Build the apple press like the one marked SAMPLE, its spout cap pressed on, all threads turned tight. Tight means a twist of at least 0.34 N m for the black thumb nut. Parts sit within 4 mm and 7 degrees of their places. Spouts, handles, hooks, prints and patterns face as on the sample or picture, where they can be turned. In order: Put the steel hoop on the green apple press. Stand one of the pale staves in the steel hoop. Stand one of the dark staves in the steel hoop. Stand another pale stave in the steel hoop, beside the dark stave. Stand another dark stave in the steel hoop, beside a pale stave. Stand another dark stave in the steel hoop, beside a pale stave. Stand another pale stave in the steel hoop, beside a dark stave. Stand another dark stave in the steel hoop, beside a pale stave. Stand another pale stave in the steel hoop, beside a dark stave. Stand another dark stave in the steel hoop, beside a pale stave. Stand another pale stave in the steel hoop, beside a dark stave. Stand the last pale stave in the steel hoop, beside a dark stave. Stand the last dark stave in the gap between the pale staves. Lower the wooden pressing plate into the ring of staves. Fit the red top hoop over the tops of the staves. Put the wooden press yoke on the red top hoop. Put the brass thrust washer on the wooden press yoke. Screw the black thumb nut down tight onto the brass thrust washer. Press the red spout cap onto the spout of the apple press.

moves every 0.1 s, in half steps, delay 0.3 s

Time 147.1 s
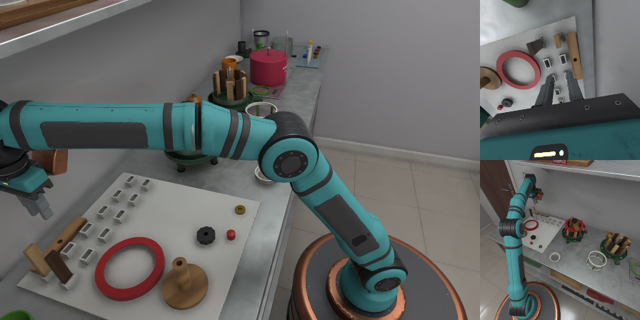C540 R385631355500600501405500532025

R498518494
R502508499
R502500499
hold
hold
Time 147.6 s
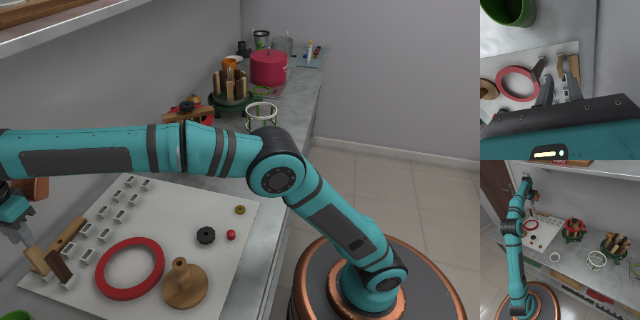C540 R380639345500600500403500526025

R502510499
R502524499
R502538499
R502544499
R502538499
R502528499
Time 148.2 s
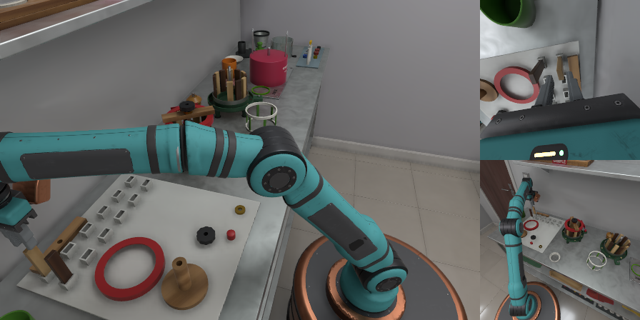C540 R380641345500600500403500526025

R502512499
hold
hold
R502498501500500500475
hold
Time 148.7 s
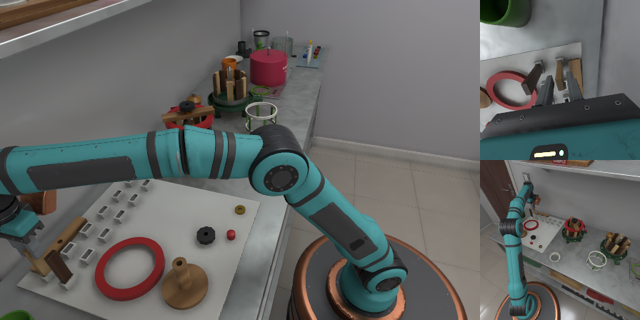C540 R380649344500600500403500526025

hold
hold
hold
hold
hold
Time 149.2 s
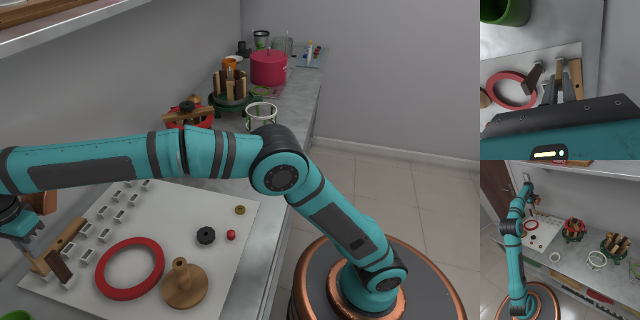C540 R380650345500600500403500526010

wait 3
R502482499
R502464499
R502444501
R506434507
R512434528500498500500
R520440553500494500500
R531456585500492500500
R540474609500488500500
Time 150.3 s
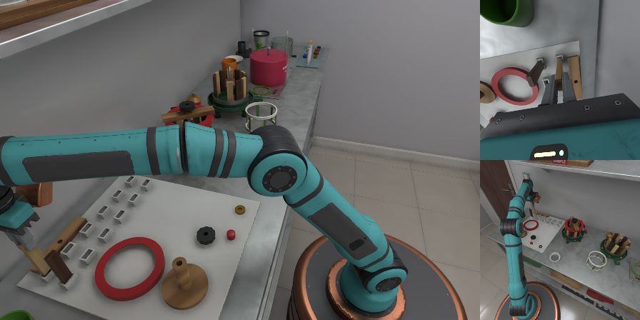C540 R380642345500600500403500526010

R543488621502488500500
R546492625502488500500
R545494624502488500500
R544494624500486500500
R544492625500486500500
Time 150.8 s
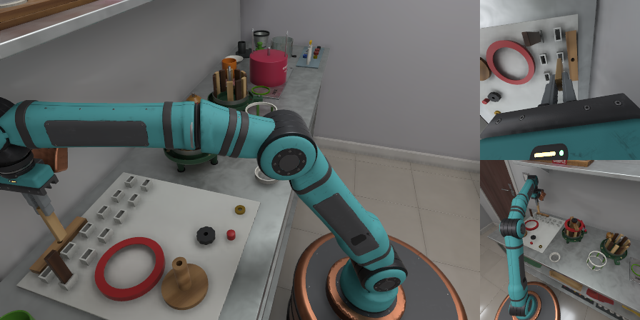C540 R386633364500600499402500519010

R543492625502488500500
R544490624502488500500
R543490625502488500500
R543490623500486500500
R542488624502486500500
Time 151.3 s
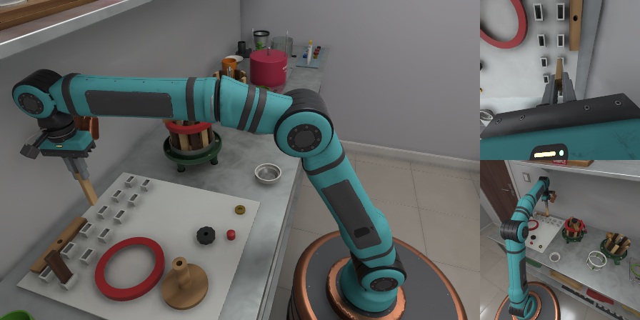C540 R396632393500600499400500509010

R542488625502488500500
R541488624502488500500
R542488625500488500500
R544488623500486500500
R544486624502486500500
